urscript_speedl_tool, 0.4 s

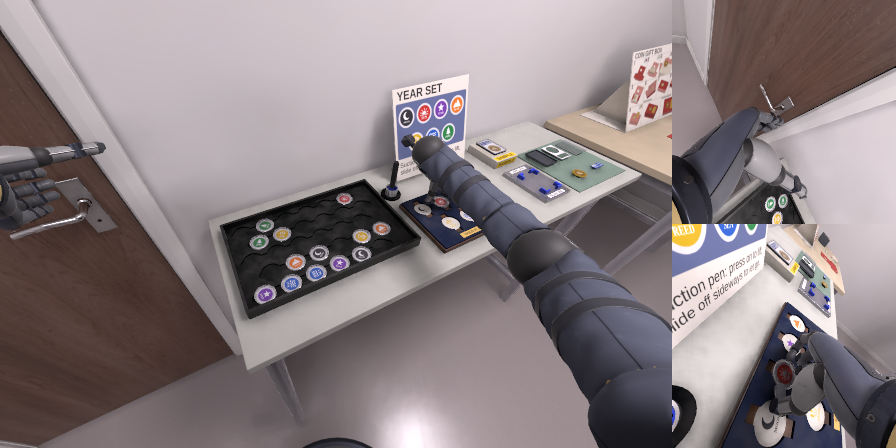R 297 528 600, 1 100 0, 91 -1 41, 26, tips 16 19 107, 16 75 107, 7 45 63, -10 42 56, -22 41 51. L -364 212 317, 17 37 91, 91 -40 -1, 96, tips 15 12 123, 21 -106 124, 4 -106 125, -13 -107 122, -28 -104 102. Camera 1425, 0 72 70, 100 0 0

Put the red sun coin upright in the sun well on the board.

speedl(in_tool([0.000, 0.000, 0.000, 0.00, 0.00, 0.00]), a=5) # right
rq_move(175) # right
set_thumb([-0.002, -0.020, 0.005]) # right
set_index([-0.003, 0.025, 0.005]) # right
set_middle([0.000, 0.000, 0.000]) # right
set_ring([0.000, 0.000, 0.000]) # right
set_little([0.000, 0.000, 0.000]) # right
speedl(in_tool([0.000, 0.000, 0.000, 0.00, 0.00, 0.00]), a=5) # left
rq_move(0) # left
set_thumb([0.000, 0.000, 0.000]) # left
set_index([0.000, 0.000, 0.000]) # left
set_middle([0.000, 0.000, 0.000]) # left
set_ring([0.000, 0.000, 0.000]) # left
set_little([0.000, 0.000, 0.000]) # left
